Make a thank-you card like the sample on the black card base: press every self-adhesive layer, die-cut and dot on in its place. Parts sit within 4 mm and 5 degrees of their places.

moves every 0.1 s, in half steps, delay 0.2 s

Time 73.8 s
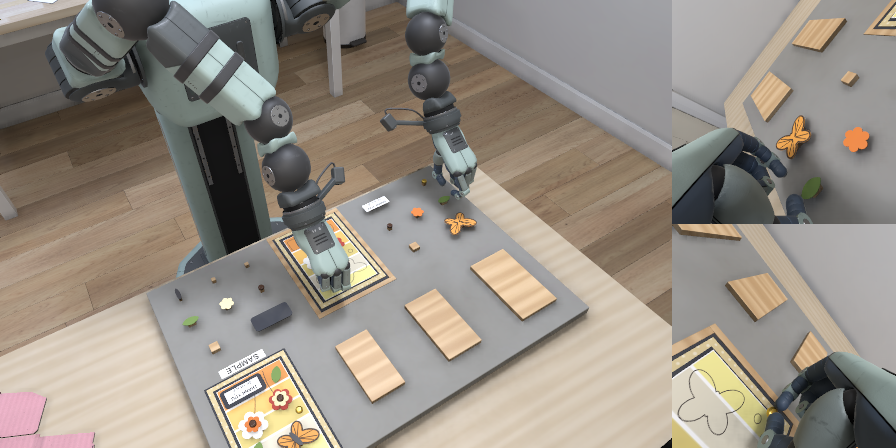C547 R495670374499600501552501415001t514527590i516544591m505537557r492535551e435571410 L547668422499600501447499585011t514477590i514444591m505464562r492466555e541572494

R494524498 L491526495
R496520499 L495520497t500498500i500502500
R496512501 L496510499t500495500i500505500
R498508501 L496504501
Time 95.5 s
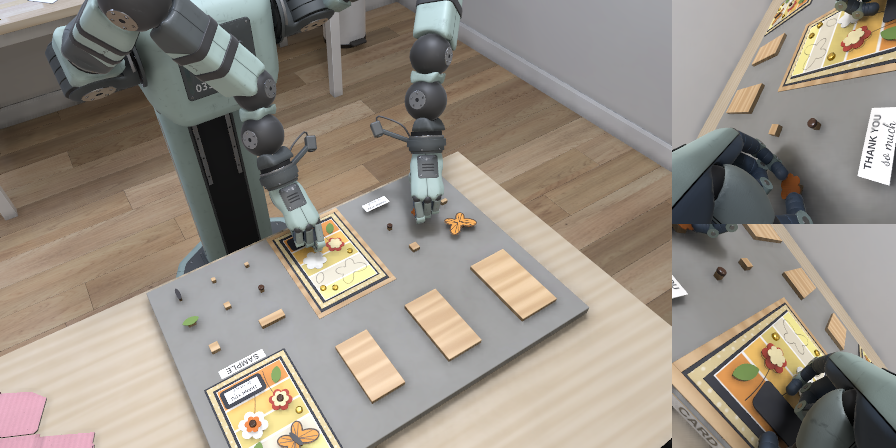C547 R483676401500600501552501415027t512512591i513566591m505537561r492534554e436569413 L533674414500600501498499600008t514476590i515448591m506463557r492465551e547583492

R495504503t502498500i499502502
Ri499501502
Rt502499500i500500502 L498498501
Rt501500500i500499502 L496492499
R495504503t501501499i500498501 L494478498
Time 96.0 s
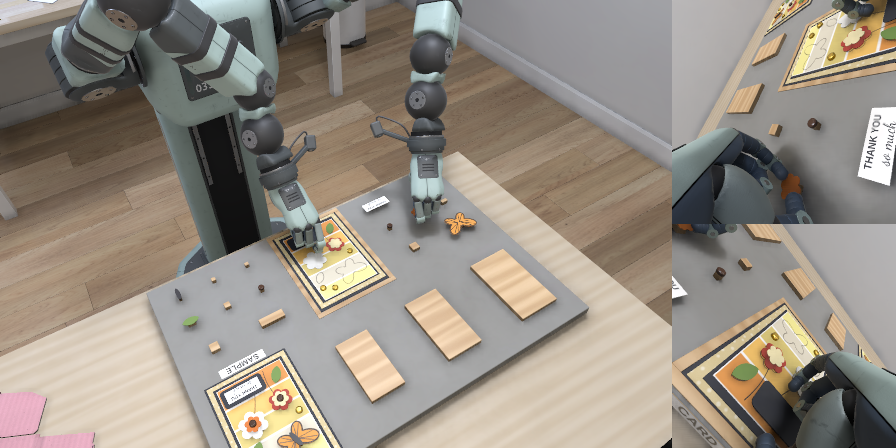C547 R482676401500600501552500415030t514510591i513569591m505537562r492534555e436569413 L533674414500600501498499600008t514476590i515448591m506463557r492465551e547583492

R495502503t500502499i500498501 L491466495
R495498503t499503500i500497501 L492474498
R495490503 L490490497500498500500
R496476501t499502500i500497501 L474492489
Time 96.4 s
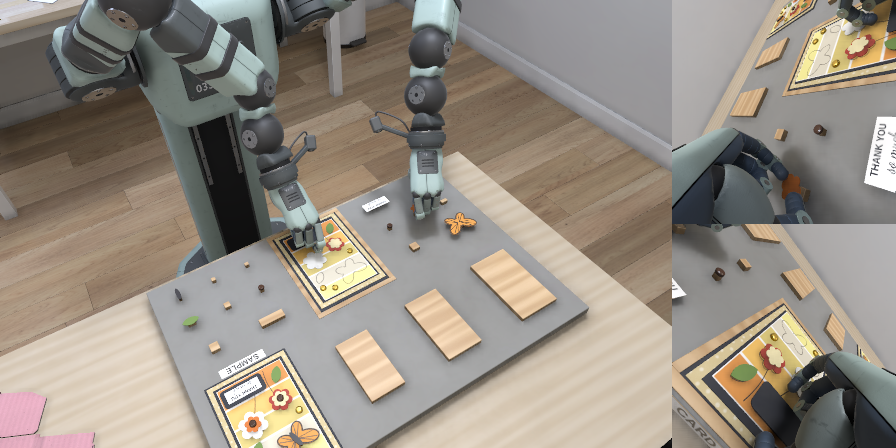C547 R482675401500600500552500415028t515512590i513568592m505537562r492534555e435569413 L532670413500600501498499600008t514476590i515448591m506463557r492465551e545580493

R493464496i500499500 L455490475
R480466482t499501500i500499499 L431492463
R463474467i500497499 L417498455
R447486451t500503500i501494499 L412502450
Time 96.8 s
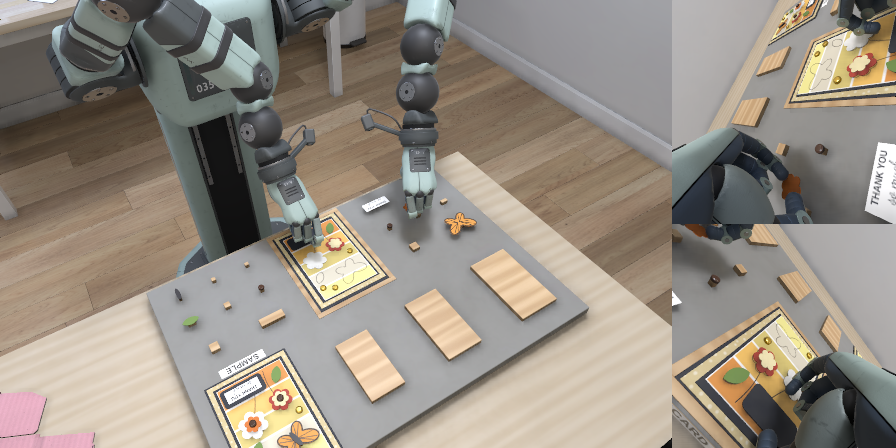C547 R482670401500600501552501415024t514514590i513565593m505537562r492534555e430565413 L526668410500600501497499600008t514476590i515448591m506463557r492465551e542577486

R436494437t501507500 L412502450e456496418
R429500431t501504500i501495500 L410502451e451500421
R427502431i500496500 L412502451
R425502430t500501500i500497500 L415500454500498500500
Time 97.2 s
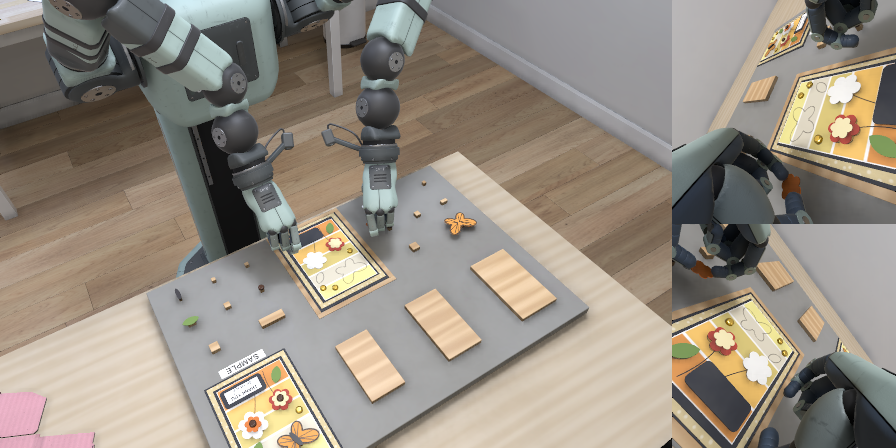C547 R470668389500600501552501415017t514518591i514559591m505537562r492534555e417562404 L508668399500600501497499600008t514476590i515448591m506463557r492465551e532575468

R425500430t500502500e405514454 L424500459
R425500430t500504500e401520459 L442500470
R427502431t500501499i500498499e405522468 L462500479
R433502434t501500500i500500501e413522479 L484500491
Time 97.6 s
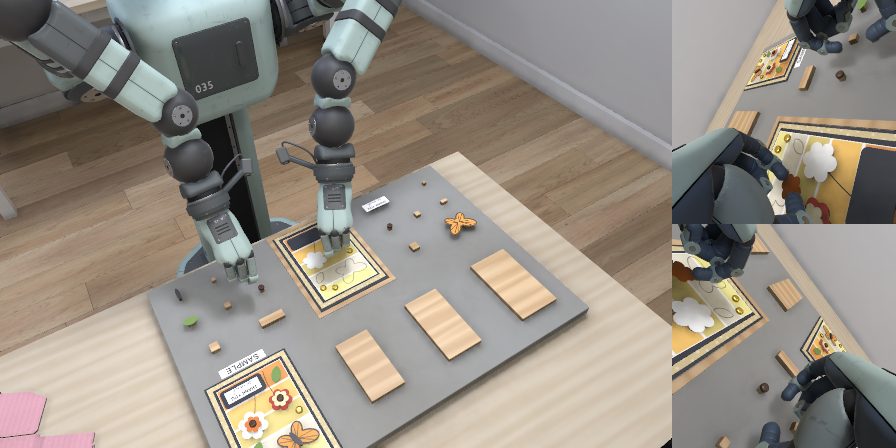C547 R455668374500600501553501415014t514520591i514556591m505537562r492534555e397565395 L491669389500600501496499600008t514476590i515448591m506463557r492465551e520575456

R439500440499502502500t500499500i500499500e423522486 L496498499
R454500457t500502500i500498500m500500499r500500498e444518491
R470498471t500501500i500500499m500500501r500501500e466512495
R485498488t500501500i500501500r500500501e486506498
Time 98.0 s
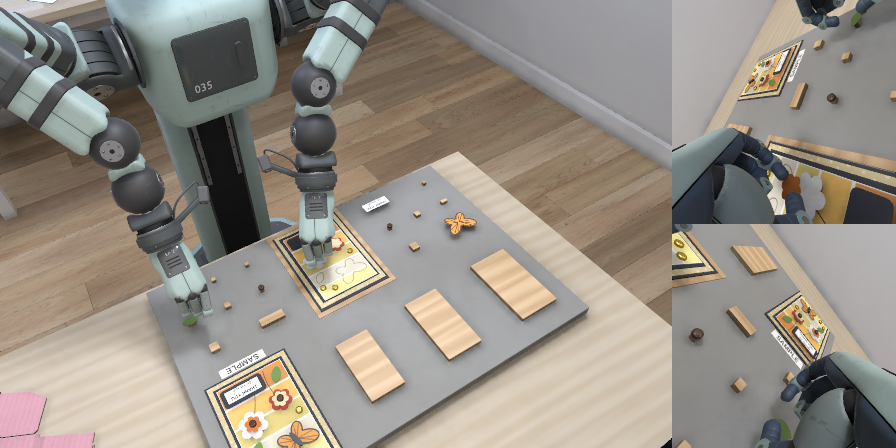C547 R442668360500600501552501414012t514521590i514556592m505537562r492534555e380569392 L488669387500600501496499600008t514476590i515448591m506463557r492465551e518576454

Rm500500501r500500501e498502499
hold
R501498502
hold
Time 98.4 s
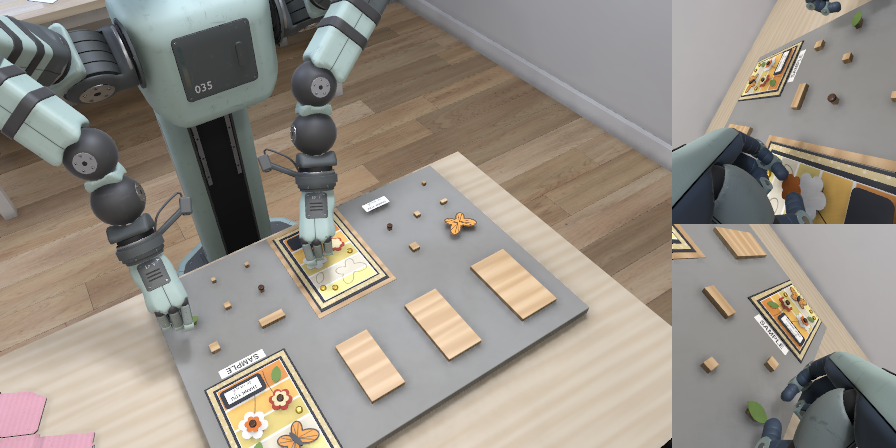C547 R439668358500600501552501415011t514522590i514556591m505536563r492534556e378570392 L488669387500600501496499600008t514476590i515448591m506463557r492465551e518576454

hold
hold
L501500502
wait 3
R503512505 L501508504
R507524506 L501518504
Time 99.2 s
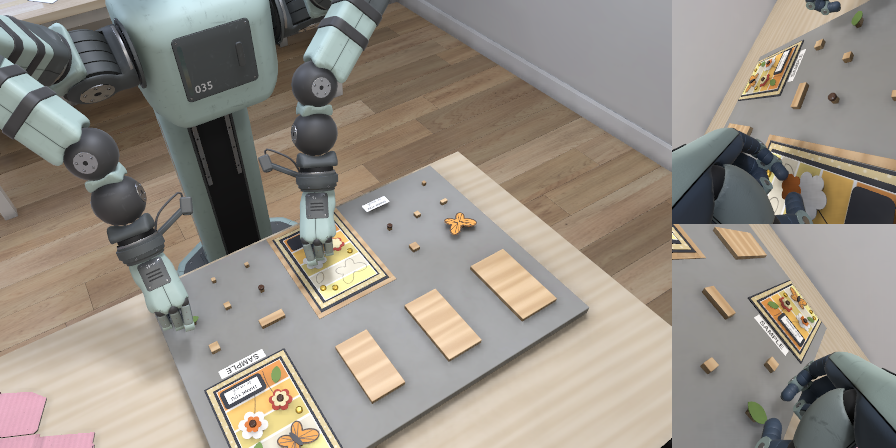C547 R439668358500600501552501414011t514522590i514556592m505536563r492534556e378569392 L488669387500600501496499600008t514476590i515448591m506463557r492465551e519576454

R507526504 L499522504
R505518503t500502500i500498500 L499520502
R501510502t500505500i500495500 L501512502
R499506504 L501506502
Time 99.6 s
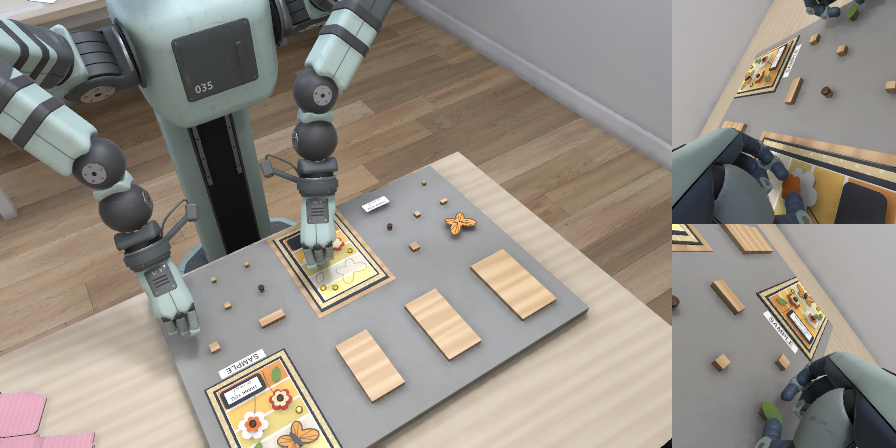C547 R440673358500600501552501414011t514523590i514556592m505536563r492534556e381572390 L488673387500600501496499600008t514476590i515448591m506463557r492465551e519578453

Ri500495500 L499504504
Rt500497500i501495500 L499504504
Ri501495500 L499504502
Rt500498500i500499500 Lt500499500
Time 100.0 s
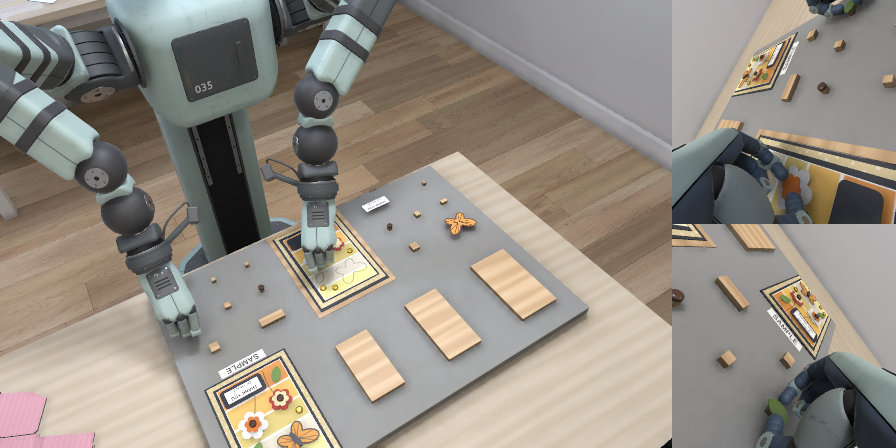C547 R440674358500600501552501415005t514526590i515550592m505536563r492534556e381573389 L488674387500600501496499600008t514476590i515448591m506463557r492465551e519579452

Rt500502499i500499498m500500498r500500499 L499504504i500501500
Rm500500497r500500497 Lt500501500i500499500
Rt500503499i500498499
Rm500500497 Lt500502500i500499500
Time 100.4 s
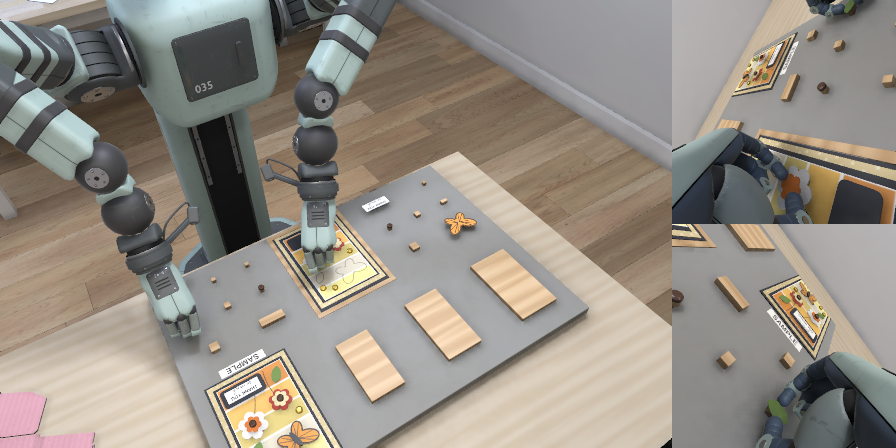C547 R440674358500600501552501415005t514525590i515549591m505537561r492534554e381573389 L488674387500600501496499600008t514476590i515448591m506463557r492465551e519579452

Rr500501498 L501504504t500502501i500498501
Ri500497499m500500498 Lt499504501i499496501
Lt499508501i498490501m500500502r500500501
Lt499512501i498484501m500500503r500501503
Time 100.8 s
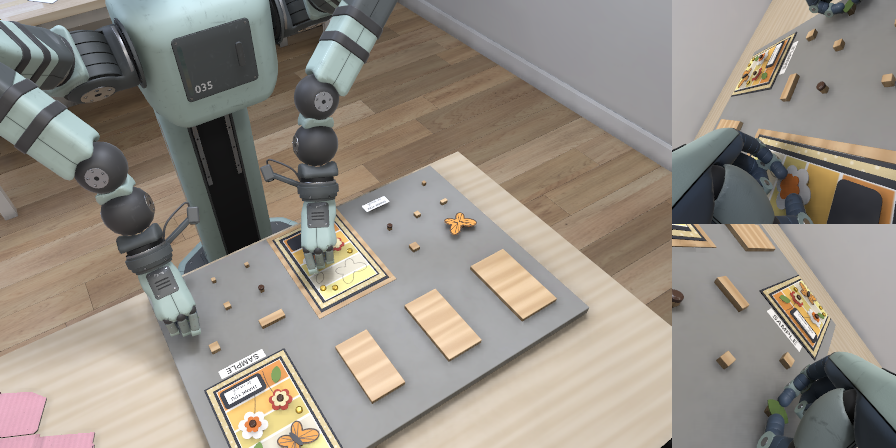C547 R440674358500600501552501414004t514526590i515549591m506537558r492535552e381573389 L488674387500600501496499600010t514478590i515447590m506463557r492465551e519579452

R501500502 Lt497514500i497481500m500500504
Lt497513500i498485500r500501503
L499500502t500504500i499495500m500500502
Lt501499500i500501501
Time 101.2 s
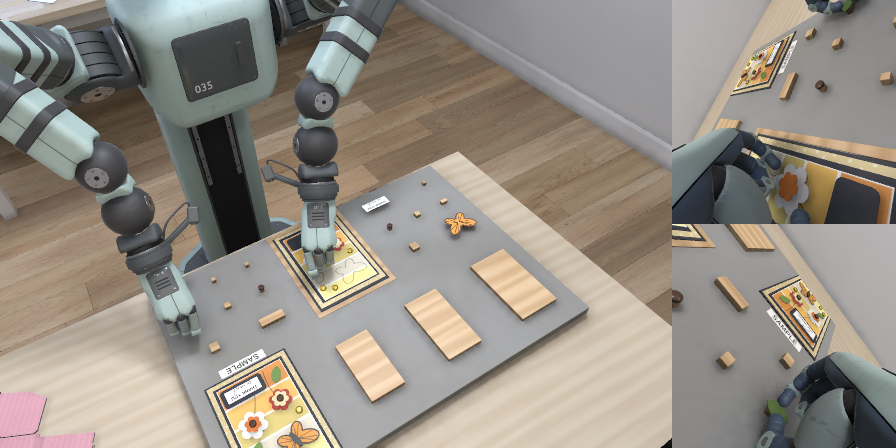C547 R440674358500600501552501414003t514526590i515548591m506537558r492535551e382573389 L488675387500600501496499600033t511491591i513429591m506464561r492466554e519579452

Lt502496500i500505501
Lt502496500i501505500m500500498r500500498
hold
Lm500500497r500500497
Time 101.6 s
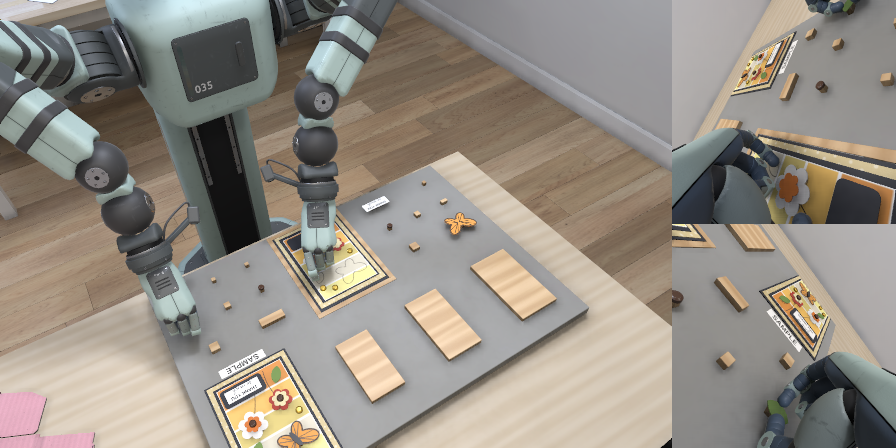C547 R440674358500600501552501414003t514526590i515548591m506537558r492535551e382573389 L488675387500600501496499600030t512490591i513431591m506464562r492466555e519579452

R499496502 L501500504t500497499i500503500
R501492502498498499500 Lt501498499i500502500r500499499
R503480503498492499500t501502500 Li500501500
R509470506500486500500 Lt500502500i500498500m500500504r500500503
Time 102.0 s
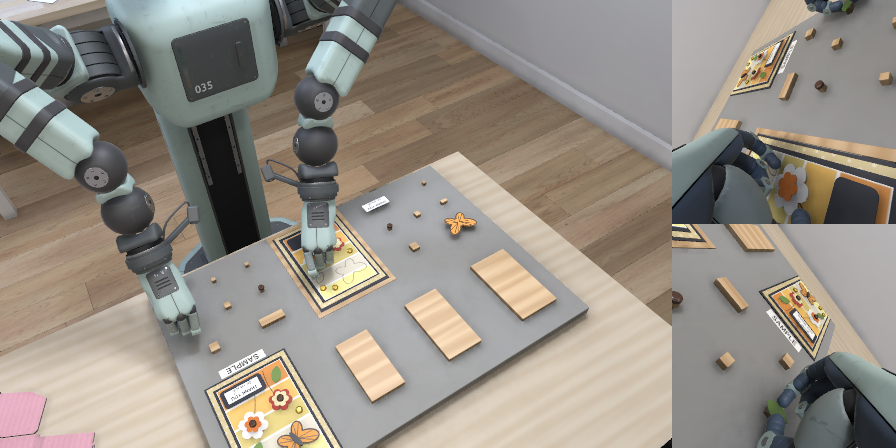C547 R440674358500600501552501415003t514526590i515548591m506536558r492535551e381572389 L488675388500600501496499600026t513487590i513434591m506464559r492466552e519579452

R527470515500480500500 Li500498501
R548478523500474500500 L499498502
R565490528500468500500 Lr500500501
R574500532500464500500 L502496501
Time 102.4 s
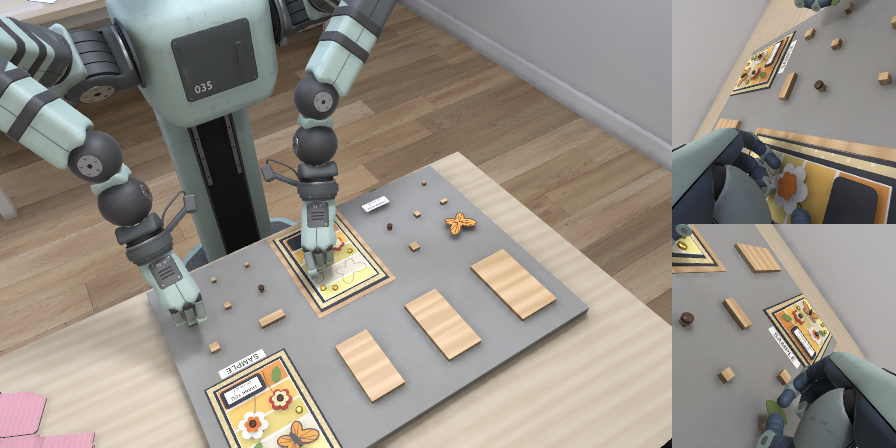C547 R445668361500600501564501423003t515527590i515548591m506536558r492535551e381570391 L488675388500600501496499600028t513489590i513433591m506464562r492466555e519579452

R579502536500464500500 L501492502i499499500
R579502536500464500500 L501486502
R579502536500462500500 L503474505498496499500
R578502535501462498500 L513466506498492499500i500501500
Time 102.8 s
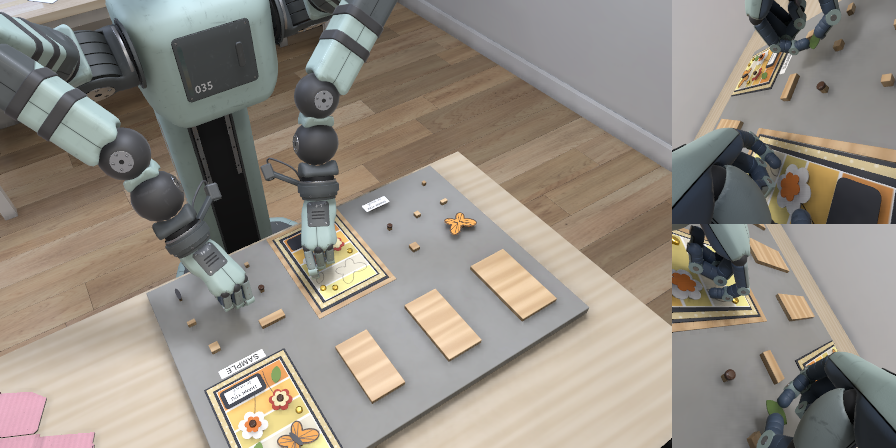C547 R461669367499600501582501442003t515527590i515548591m506536558r492535551e391571390 L488673388500600501496499600029t513489590i513432591m506464563r492466555e519578453

R578500535501462498500 L532470511500488500500i500501500
R578502535500464500500 L553482518500486500500t500501500i500500499
R576502535500466500500 L576492525500482500500i500499500
R568502533500468500500e547522496 L592498529500480500500e551506543
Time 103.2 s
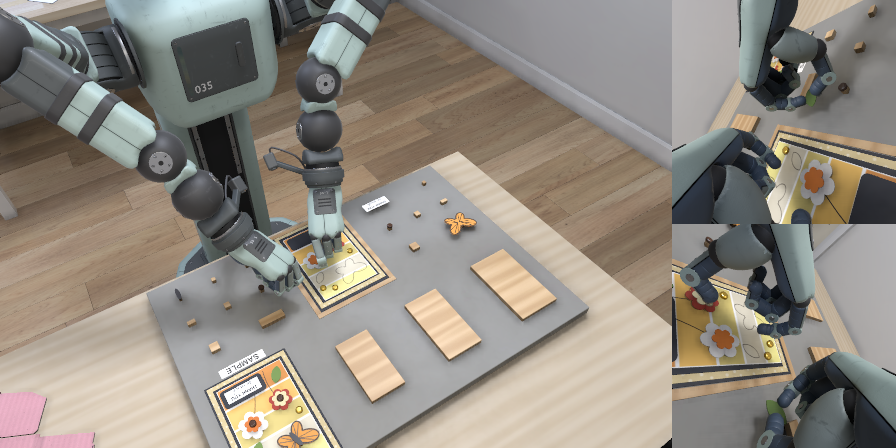C547 R478670374499600501594501467003t515527590i515548591m506536558r492535551e402573389 L494668390501600501488499599029t513489590i513432591m506464563r492466555e521574458

R552500524499476498500 L599502533500478500500
R533500515499484498500 L599504533500478500500
R514500508500492500500 L597502532500478500500
L597500532500478500500
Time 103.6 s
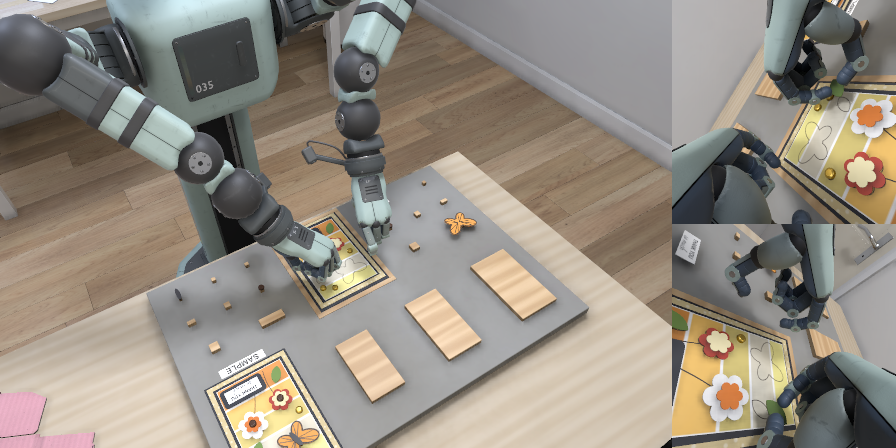C547 R490670380500600501599500485003t515527590i515548591m506536558r492535551e410576389 L515668396500600501473499596030t513490591i513431591m506464563r492466555e531575467

R498498501 L597500530500478500500
L597500530501478498500
L594502529501480498500
L584502527500482500500e526518534
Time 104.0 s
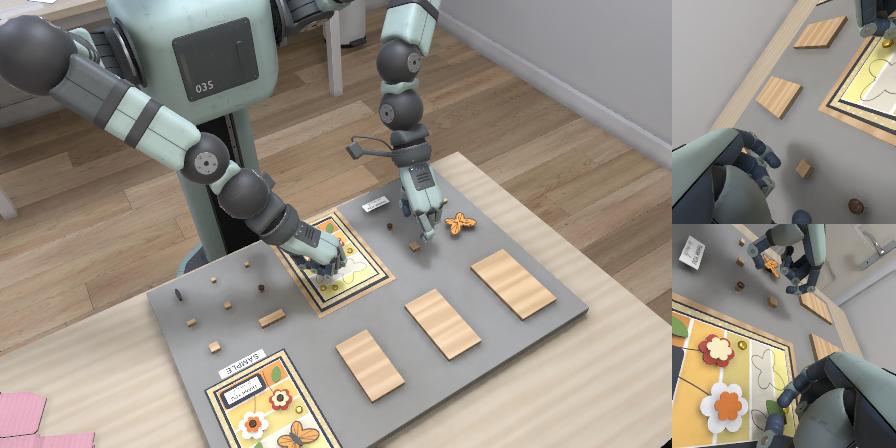C547 R490670380499600501599501486003t515527590i515548591m506536558r492535551e411577389 L535669402500600501458499591030t513490591i513431591m506464563r492466555e538577477

L565500521500486500500e520516526
L541500515501490498500e511510513
L519498507501494498500
hold
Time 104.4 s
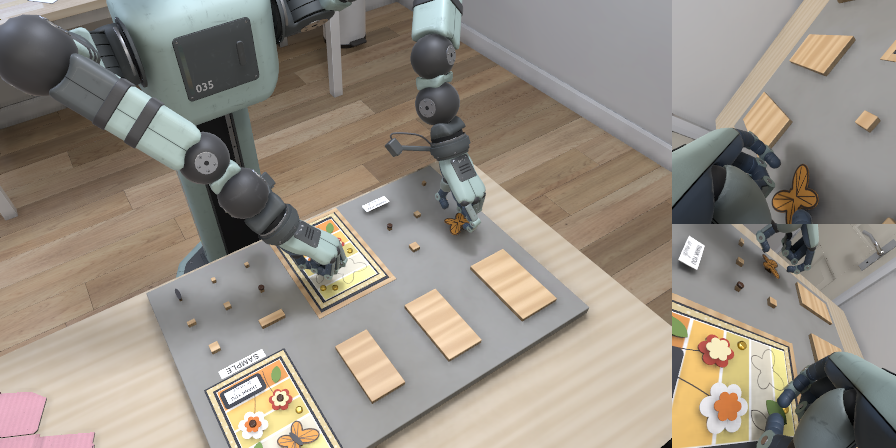C547 R490670380499600501599501486003t515527590i515548591m506536558r492535551e410577389 L550670407499600501449499586030t513490591i513431591m506464563r492466555e542579484

Rt499503499i500498500 L498498499
hold
R498500501 L498500501
R498510501 L498508501
